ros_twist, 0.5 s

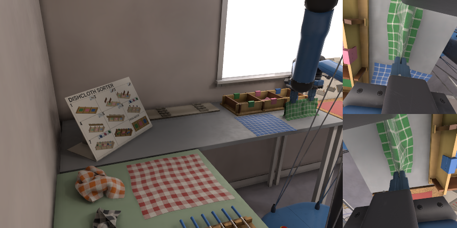R 394 -197 104, 0 0 -100, 100 1 0, 2. L 393 -59 104, 0 0 -100, -100 -1 0, 2. Base. Camera -765 1124 629, 87 -32 -38, -34 -94 0

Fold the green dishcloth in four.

right_twist: {linear: {x: 0.090, y: -0.003, z: 0.049}, angular: {x: 0.00, y: 0.00, z: 0.00}}
right_gripper: {position: 0.000}
left_twist: {linear: {x: 0.090, y: -0.002, z: 0.049}, angular: {x: -0.01, y: -0.01, z: -0.02}}
left_gripper: {position: 0.000}
cmd_vel: {linear: {x: 0.000, y: 0.000}, angular: {z: 0.000}}
